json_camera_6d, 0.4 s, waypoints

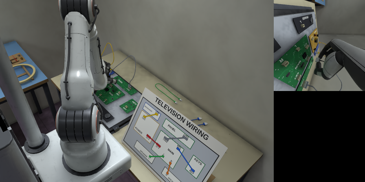R -144 -77 1387, 55 10 83, -67 -54 50, 7, tips 24 46 154, 26 85 157, 9 64 89, -14 61 80, -31 59 72. Base. Camera 967, 0 -74 -67
{"arm": {"position": [-0.144, -0.077, 1.387], "rotation": [-0.502, 0.834, 0.229, -0.672, -0.543, 0.504], "gripper": 0.007, "thumb": [0.024, 0.046, 0.154], "index": [0.026, 0.085, 0.157], "middle": [0.009, 0.064, 0.089], "ring": [-0.014, 0.061, 0.080], "little": [-0.031, 0.059, 0.072]}, "base": [0.000, 0.000, 0.000]}

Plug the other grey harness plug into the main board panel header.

{"arm": {"position": [-0.134, -0.059, 1.408], "rotation": [-0.412, 0.857, 0.310, -0.632, -0.514, 0.580], "gripper": 0.000, "thumb": [0.025, 0.059, 0.149], "index": [0.028, 0.071, 0.151], "middle": [0.009, 0.064, 0.088], "ring": [-0.015, 0.061, 0.079], "little": [-0.030, 0.059, 0.072]}, "base": [0.000, 0.000, 0.000]}
